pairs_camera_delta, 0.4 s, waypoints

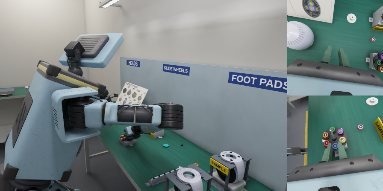R -85 255 1140, -36 54 76, 86 -11 49, 19. L -199 154 1374, 44 79 42, 43 22 -88, 23. Base. Camera 578, 1 -97 -24

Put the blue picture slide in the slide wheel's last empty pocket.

R: position x=+0 y=+1 z=+0 grip=+15 | L: position x=+0 y=+0 z=+0 rotation rx=+0.1 ry=+0.3 rz=-0.1 | base forward=+0 left=+1 turn_left=+0.0
